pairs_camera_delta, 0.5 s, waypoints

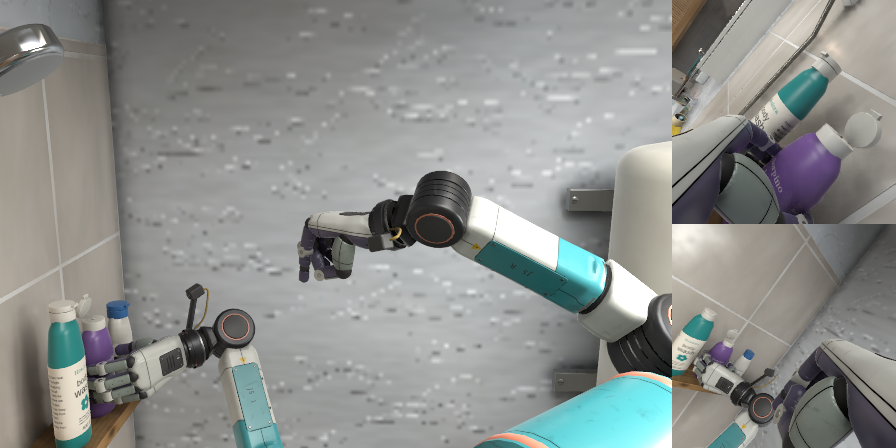R -41 73 870, -44 79 42, -69 -60 41, 0, tips 22 45 80, 18 50 119, 6 37 87, -9 32 78, -19 32 70. L -377 218 973, -99 10 9, 6 -24 97, 54, tips 16 -12 123, 21 -82 123, 4 -80 123, -13 -84 120, -28 -80 107. Camera 2015, 0 -98 -21

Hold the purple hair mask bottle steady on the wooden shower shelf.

R: position x=+1 y=+0 z=+0 rotation rx=+0.1 ry=+0.1 rz=+0.1 thumb thumb_x=+0 thumb_y=+0 thumb_z=+0 index index_x=+0 index_y=+0 index_z=+0 middle middle_x=+0 middle_y=+0 middle_z=+0 ring ring_x=+0 ring_y=+0 ring_z=+0 little little_x=+0 little_y=+0 little_z=+0 | L: position x=+2 y=-8 z=-2 rotation rx=+0.2 ry=-0.1 rz=+0.1 grip=-15 thumb thumb_x=+2 thumb_y=-36 thumb_z=-11 index index_x=+0 index_y=+22 index_z=-2 middle middle_x=+0 middle_y=+13 middle_z=-2 ring ring_x=+0 ring_y=+6 ring_z=+0 little little_x=+0 little_y=+3 little_z=+0
